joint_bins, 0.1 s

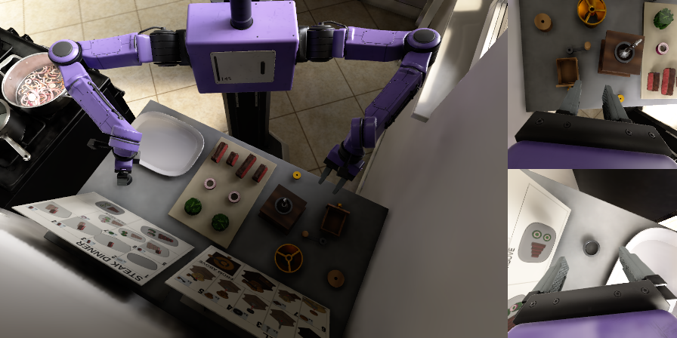R joints 137 85 40 128 -65 -123 -11, 394 -418 90, 2 -39 -92, -100 -7 0, 94. L joints 133 71 53 118 82 74 -18, 500 250 165, 32 -27 -91, -65 -76 0, 40. Torso joints 792. Base. Camera 836 21 1074, -40 0 -92, 3 100 -1

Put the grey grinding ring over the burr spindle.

128 128 128 128 128 128 128 255 128 128 128 128 128 128 128 109 128 128 128 128
